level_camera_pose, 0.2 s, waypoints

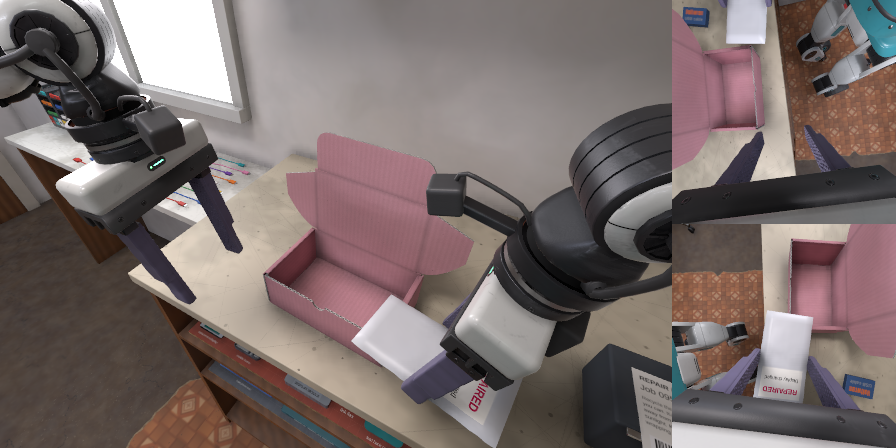R 112 339 178, -18 97 17, 64 -2 77, 86. L -159 302 274, 17 99 1, -47 9 -88, 75. Base. Camera 471, 0 65 76, 100 0 0
R528585294482597517564498577086 L460575318517599501453509412075 B500500500

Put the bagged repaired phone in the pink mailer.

R513585293481597517562499578071 L460575318517598501454509412075 B500500499
